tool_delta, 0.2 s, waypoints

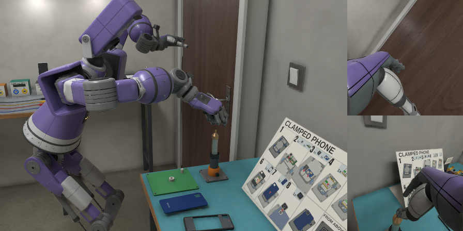R 161 435 1100, 34 90 27, 79 -12 -60, 17, tips 15 24 124, 15 69 126, 6 44 74, -10 40 66. L 51 217 1601, 97 22 14, 12 10 -99, 96, tips 15 12 123, 21 -106 124, 4 -106 125, -13 -107 122. Base. Camera 664, 0 35 94, 100 0 0

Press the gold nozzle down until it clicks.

R502505496492490503501t500500500i500500500m500500499r500500500 L500500500
